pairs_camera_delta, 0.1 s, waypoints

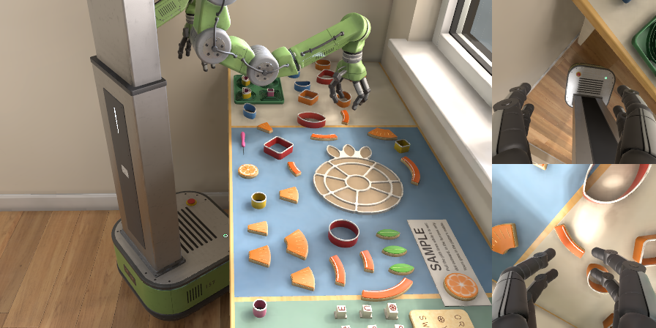R 338 -211 1579, 6 78 63, -75 -38 54, 54, tips 19 -35 147, 18 35 147, -18 35 147, -18 -35 146. L -187 -389 1791, -2 80 59, 70 43 -57, 126, tips 18 74 147, 18 -74 147, -18 -74 147, -18 74 147. Base. Camera 825, 2 -80 -60

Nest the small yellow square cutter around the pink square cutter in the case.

R: position x=+71 y=+62 z=-81 rotation rx=+1.1 ry=+10.2 rz=+6.0 grip=+1 thumb thumb_x=+0 thumb_y=+1 thumb_z=+0 index index_x=+0 index_y=-1 index_z=+0 middle middle_x=+0 middle_y=+0 middle_z=+0 ring ring_x=+0 ring_y=+0 ring_z=+0 | L: position x=+0 y=+0 z=+1 rotation rx=+0.1 ry=+0.0 rz=+0.1 | base forward=-1 left=+0 turn_left=+0.0
